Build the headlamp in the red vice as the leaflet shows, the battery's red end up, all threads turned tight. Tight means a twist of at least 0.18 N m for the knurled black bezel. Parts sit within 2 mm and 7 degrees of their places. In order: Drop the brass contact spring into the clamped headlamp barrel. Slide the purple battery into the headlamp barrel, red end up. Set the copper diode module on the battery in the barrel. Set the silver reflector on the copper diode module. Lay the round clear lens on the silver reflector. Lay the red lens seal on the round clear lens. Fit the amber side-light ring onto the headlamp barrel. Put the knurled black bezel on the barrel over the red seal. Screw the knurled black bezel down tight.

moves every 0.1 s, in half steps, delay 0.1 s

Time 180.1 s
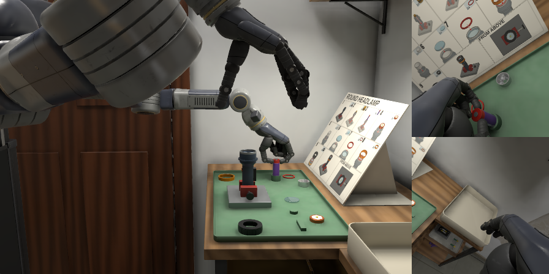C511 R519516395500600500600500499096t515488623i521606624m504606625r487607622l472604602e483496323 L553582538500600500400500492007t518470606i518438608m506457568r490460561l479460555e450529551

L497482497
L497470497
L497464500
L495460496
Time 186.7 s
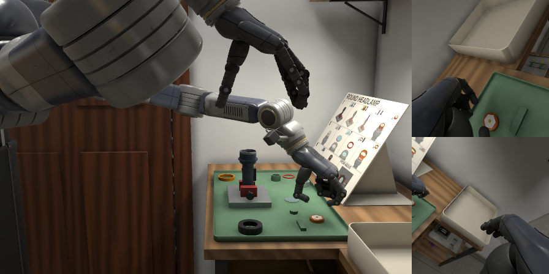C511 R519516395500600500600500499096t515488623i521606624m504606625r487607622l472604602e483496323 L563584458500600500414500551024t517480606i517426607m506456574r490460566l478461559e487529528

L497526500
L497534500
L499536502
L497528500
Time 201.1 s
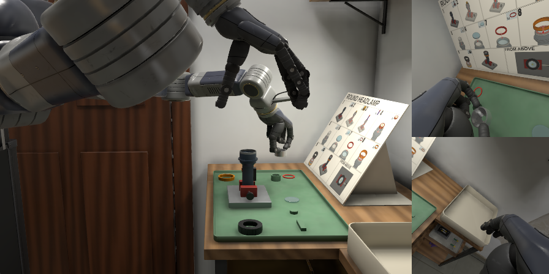C511 R519516395500600500600500499096t515488623i521606624m504606625r487607622l472604602e483496323 L550564510500600501435501424017t517476607i518432608m506455563r489458556l478459551e475519542

L450458470500534500500
L447464467500534500500
L444470464499534502500e463490521
L442478463499534502500e466490518
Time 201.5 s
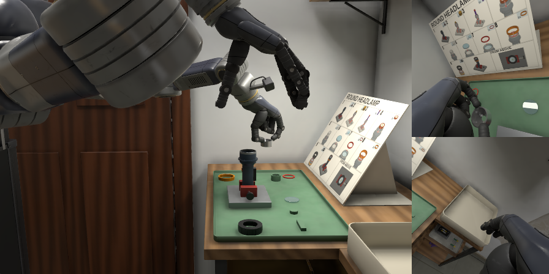C511 R519516395500600500600500499096t515488623i521606624m504606625r487607622l472604602e483496323 L539556503500600500418501443017t517476607i518432608m506455563r489458556l478459551e467516547

L444486464500534500500e463498518
L451502471500528500500e468508512
L466512478499520502500
L481512489499510502500
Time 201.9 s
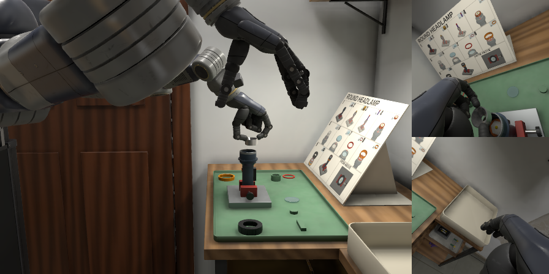C511 R519516395500600500600500499096t515488623i521606624m504606625r487607622l472604602e483495323 L528554496500600500407501463017t517476607i518432608m506455563r489458556l478459551e459515551

hold
hold
hold
hold
L497506500499500502500
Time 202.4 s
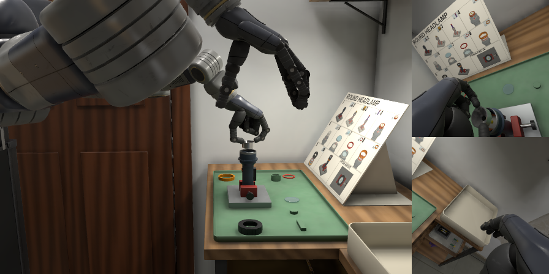C511 R519516395500600500600500499096t515488623i521606624m504606625r487607622l472604602e483495323 L527555496500600500406500466017t517476607i518432608m506455563r489458556l478459551e457516551

L497514500497500503500
L500518500
L500516500
L498514499
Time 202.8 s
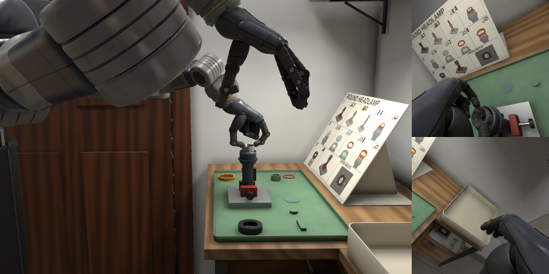C511 R519516395500600500600500499096t515488623i521606624m504606625r487607622l472604602e483495323 L527559496498600499406498466017t517476607i518432608m506455563r489458556l478459551e457518551

L497510497t500496498i500505498r500499500
L497506500t500499499i500502499r500499500
Lt500501500i500499500r500501500
Lt499502500i500498500r500501500
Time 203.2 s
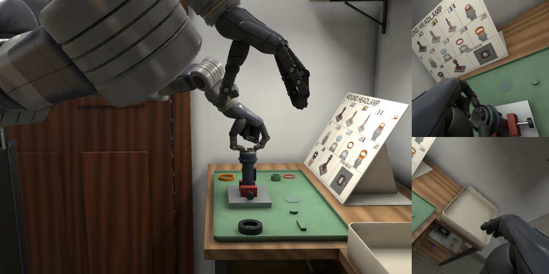C511 R519516395500600500600500499096t515488623i521606624m504606625r487607622l472604602e483495323 L527561496499600499406498466017t517476607i517432608m506455563r490457556l478459551e456520551

Lt499504500i500496500
Lt499504500i499494500m500501504r500501502l500501502
Lm500501506r500501506l500501503
Lm500500506
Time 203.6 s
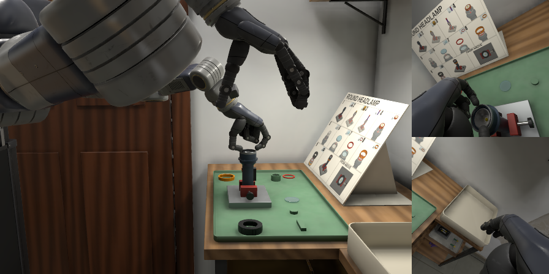C511 R519516395500600500600500499096t515488623i521606624m504606625r487607622l472604602e483495323 L527561496499600499406498466023t516480607i517427608m506456565r490459558l478459552e456520551

Lm500500506l501502503
Lm500500505r500500502l501502503
Lm500500504r500500502l501501503
Lr500500502
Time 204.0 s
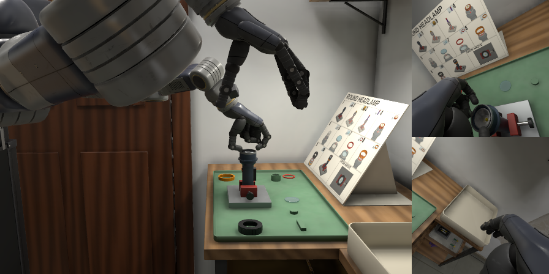C511 R519516395500600500600500499096t515488623i521606624m504606625r487607622l472604602e483495323 L527561496499600499406498466025t516481607i516426608m506456572r490459563l479461556e456520551

Lr500500502l501500502
L498496499t500502500i500498500m500500501r500500502l500500502
L507486498500498500500
L520478496500494500500
L548478494501488498500e553478482
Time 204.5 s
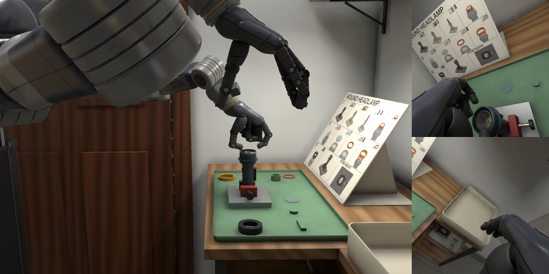C511 R519516395500600500600500499096t515488623i521606624m504606625r487607622l472604602e483495323 L528559496499600499406498465027t516482607i516424608m506456574r490459566l478461559e457519551

L574488490503482497500t500498499i500502499e570484471
L587508488503480497500t500497499i500503499m500500499e577494460
L586532490501478496500t500496499i500504499r500500499l501500499e569506457
L570558492501478496500t500498500i500501500
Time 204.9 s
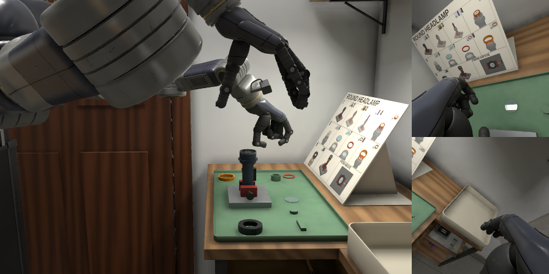C511 R519517395500600500600500499096t515488623i521606624m504606625r487607622l472604602e483496324 L544559494500600500412500453024t516480606i516426607m506456574r490459566l478461559e471516545

L552578495504478495500t500501500i500498500r500501500l501500500
L532592496504478495500t500504500i500496500m500500501r500500501l500500501
L518592497503478497500r500500501e522544469
L507574498501484496500e512534476
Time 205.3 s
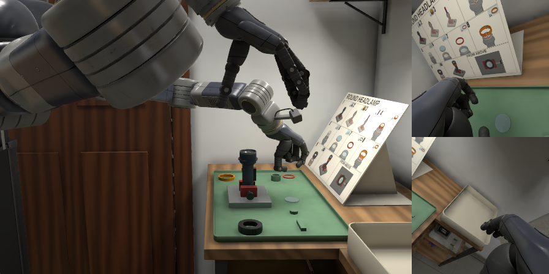C511 R519516395500600500600500499096t515488623i521606624m504606625r487607622l472604602e483496324 L555576493502600502421503439026t516481606i517424607m506456574r490460566l479461559e481524536

L501550498501490496500e507522485
L498526499501494498500e505514491
L497506500
hold
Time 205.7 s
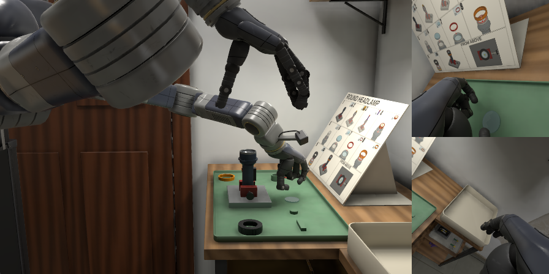C511 R519516395500600500600500499096t515488623i521606624m504606625r487607622l472604602e483496323 L556586493503600503426504433028t516483606i517423607m506456574r490460566l479461559e483529533

hold
L498512499
L498526499
L497536497
L498536499
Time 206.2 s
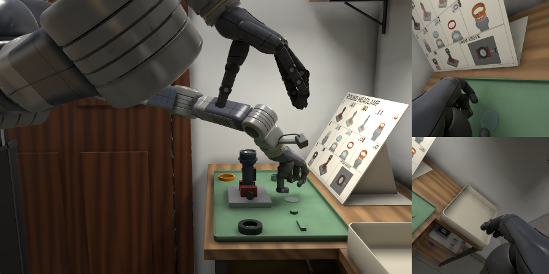C511 R519516395500600500600500499096t515488623i521606624m504606625r487607622l472604602e483496323 L556589492503600503426504433028t516483606i517423607m506456574r490460566l479461559e482531532

L498528499
L497516500
L497506500
hold
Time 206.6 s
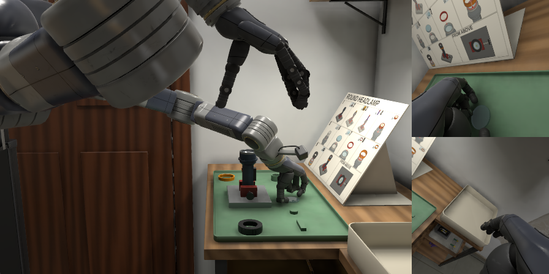C511 R519516395500600500600500499096t515488623i521606624m504606625r487607622l472604602e483496323 L556595492503600503426504433028t516483606i517423607m506456574r490460566l479461559e482534531

hold
Lt500495500i500505500
hold
hold
Li501504501
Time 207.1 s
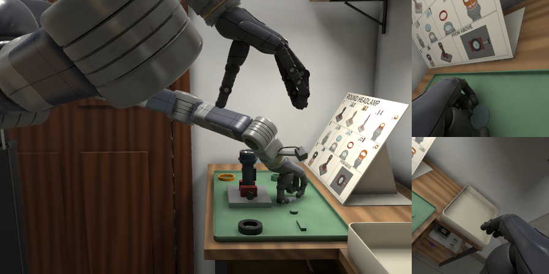C511 R519516395500600500600500499096t515488623i521606624m504606625r487607622l472604602e483496323 L556595492503600503426504433023t516479606i517427607m506456574r490460566l479461559e482534531

Li501504501
Lt500503500i500501500
Lt500500499i500502498m500500498r500500499l500499499
Lt500498499i500502498m500500497r500500497l501500497
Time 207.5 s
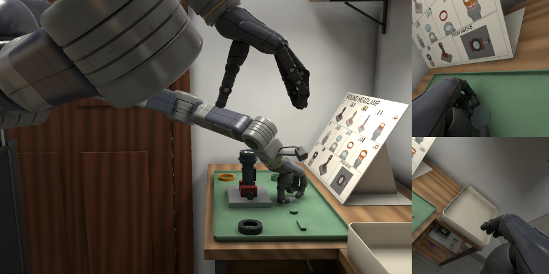C511 R519516395500600500600500499096t515488623i521606624m504606625r487607622l472604602e483496323 L556595492503600503426504433021t516479607i517430608m506456574r490460566l479461559e482534531

Lt501495499i501504499m500500497l501500497
Lm500500497r500500497l501500497
Lm500500497r500500497l500500498
Lt500497499i500506498m500500497l500500498
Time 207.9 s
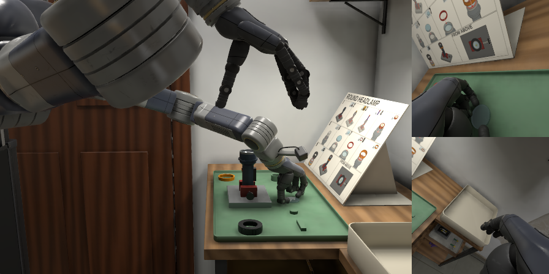C511 R519516395500600500600500499096t515488623i521606624m504606625r487607622l472604602e483496323 L556595492503600503426504433021t517478606i517429608m506456571r490460563l479461556e482534531

Lm500500497r500500497l500499498
L497492500
L497480500i501505499m500500497r500499498l500499498e503486503
L497458500500506500500e502474510
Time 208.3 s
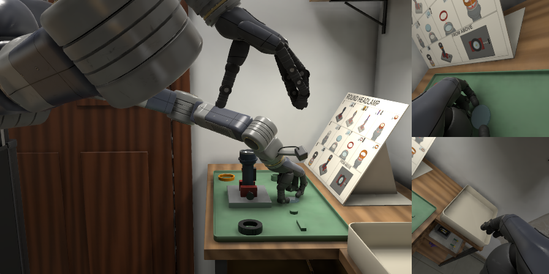C511 R519516395500600500600500499096t515488623i521606624m504606625r487607622l472604602e483496323 L556595492503600503426504433021t517478607i517429608m506456567r490460560l479460554e482534531

L497430500500512500500e498464517
L492410501499516502500r500499498l500499499e493454523
L486400501499518502500e489450525
L479398503499518502500e482454527
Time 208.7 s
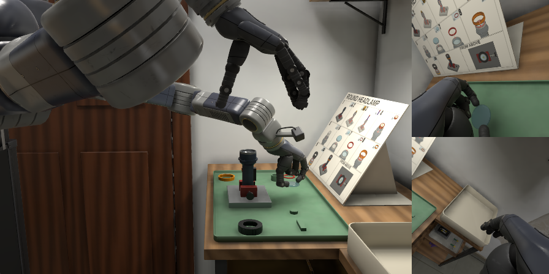C511 R519516395500600500600500499096t515488623i521606624m504606625r487607622l472604602e483496323 L555581492503600502421504439021t517478607i517429608m506456565r490459558l478459552e481526535

L468400504497518503500e478456526
L452410506497520503500e466456534
L434424506499520502500
L418450509500518503500
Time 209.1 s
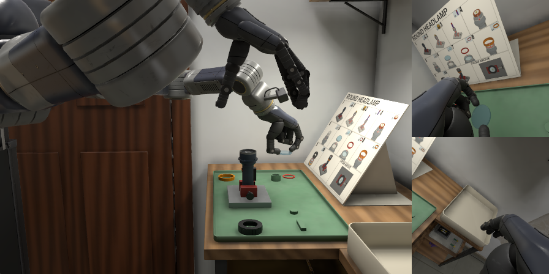C511 R519516395500600500600500499096t515488623i521606624m504606625r487607622l472604602e483496323 L549560493502600501413502451021t517478607i517429608m506456565r490458557l478459552e475516542

L409480511500518503500e429500539
Re503500500 L417506510499516502500e432510533
L439522506499512502500e448516521
L467522501
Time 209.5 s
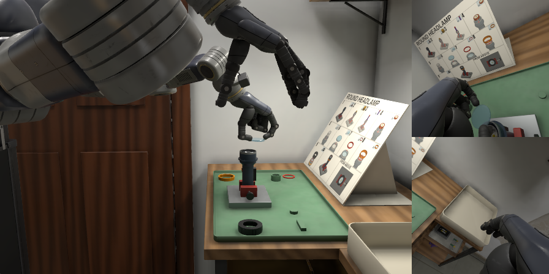C511 R519516395500600500600500499096t515488623i521606624m504606625r487607622l472604602e483495323 L531554495501600500407501463021t517478607i517429608m506456565r490458557l478459552e461515550

L490508499499502502500
hold
hold
hold
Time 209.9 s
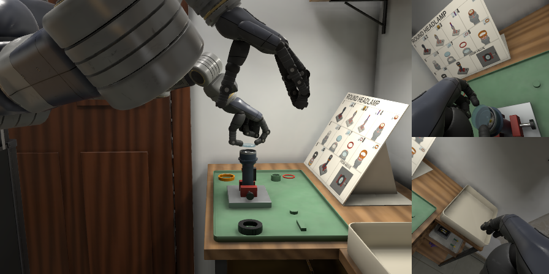C511 R519516395500600500600500499096t515488623i521606624m504606625r487607622l472604602e483496324 L527557496500600500406500466021t517478607i517429608m506456565r490458557l478459552e457517551

hold
hold
L499506502
L497514503
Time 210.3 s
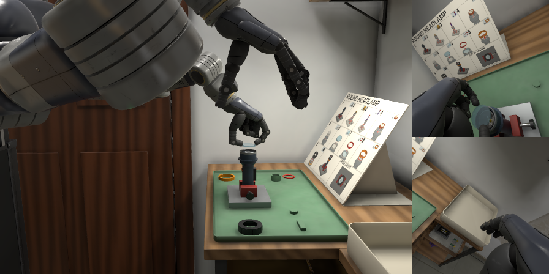C511 R519516395500600500600500499096t515488623i521606624m504606625r487607622l472604602e483496324 L527557496500600500406500466021t517478607i517429608m506456565r490458557l478459552e457517551

L496516502
L496514502t499498499
Lt499499500i500502500
Lt500501500i500499500
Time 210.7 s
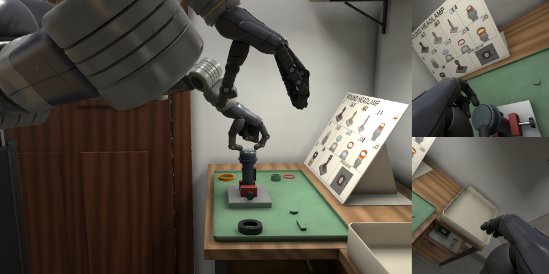C511 R519516395500600500600500499096t515488623i521606624m504606625r487607622l472604602e483496324 L526561496500600500406500466021t517478607i517429608m506456565r490458557l478459552e456519552

Lt500503500i500498500
Lt500504500i500496500
Li499495500m500500503r500501502l500501502
Lm500500506r500501504l500501503
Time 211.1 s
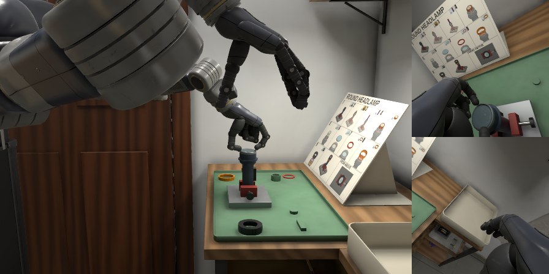C511 R519516395500600500600500499096t515488623i521606624m504606625r487607622l472604602e483496324 L526561496500600500406500466025t517482607i517427608m506456565r490458557l478459552e456519552

Lm500500506
Li500500499m500500505l501502503
Lm500500503r500500502l501502503
Lm500500502r500500502l501501503
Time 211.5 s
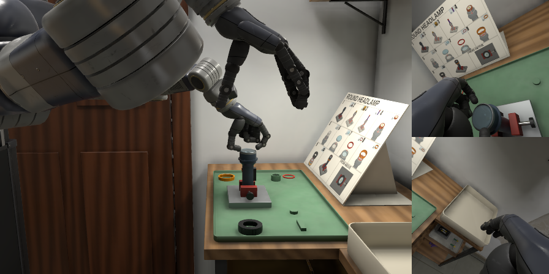C511 R519516395500600500600500499096t515488623i521606624m504606625r487607622l472604602e483496324 L526561496500600500406500466027t517482607i516424608m506456572r490459561l478461556e456519552

Lr500500502
Lm500500501r500500502l500500502
Lr500500502
L490492499r500500502l500500501
L479488500l500499501
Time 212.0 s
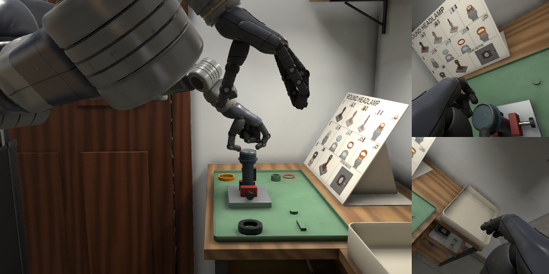C511 R519516395500600500600500499096t515488623i521606624m504606625r487607622l472604602e483496324 L526561496500600500406500466027t517482607i516424607m506456574r490459565l479462559e456519552

L469488502
L465494501
L469500502e480494504
L476506500
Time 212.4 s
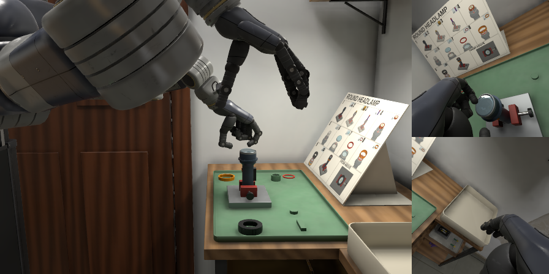C511 R519516395500600500600500499096t515488623i521606624m504606625r487607622l472604602e483496324 L520559497500600500406500466027t517482607i516424607m506456574r490459566l478461560e452519553

L486508498
L494508498
L500506497
L500504497
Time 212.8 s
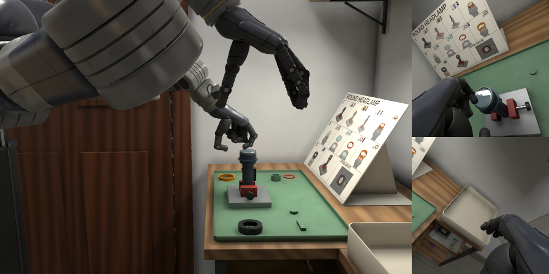C511 R519516395500600500600500499096t515488623i521606624m504606625r487607622l472604602e483496324 L518561497500600500406500466027t517482607i516424607m506456574r490459566l478461560e449519553

L498502499
L498498499
L498490499
L498482499
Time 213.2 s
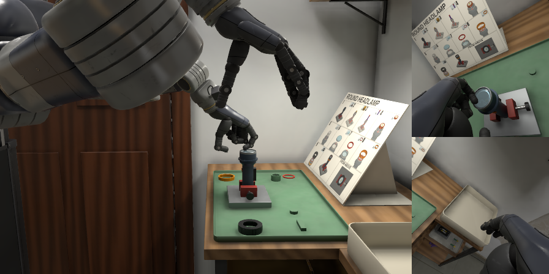C511 R519516395500600500600500499096t515488623i521606624m504606625r487607622l472604602e483496324 L518561496500600500406500466027t517482607i516425607m506456574r490459566l478461560e449520553

L498486499
hold
hold
L511492515500502500500t500495499i500504500
